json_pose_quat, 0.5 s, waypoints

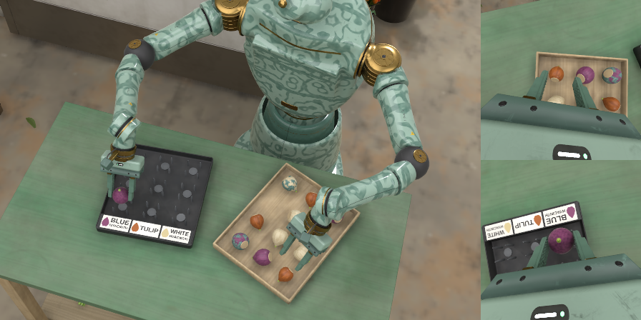R 746 -279 82, 51 14 -85, 25 -97 -1, 47. L 717 233 96, 49 -21 -84, -38 -92 1, 49. Base. Camera 1446 366 1739, -49 -20 -85, -43 90 3
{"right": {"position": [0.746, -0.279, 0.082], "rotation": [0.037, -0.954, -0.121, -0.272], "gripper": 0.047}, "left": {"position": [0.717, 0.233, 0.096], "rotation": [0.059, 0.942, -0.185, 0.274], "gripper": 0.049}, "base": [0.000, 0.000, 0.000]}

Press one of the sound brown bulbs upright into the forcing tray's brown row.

{"right": {"position": [0.747, -0.281, 0.069], "rotation": [0.031, -0.952, -0.124, -0.276], "gripper": 0.037}, "left": {"position": [0.720, 0.239, 0.082], "rotation": [0.048, 0.944, -0.178, 0.273]}}
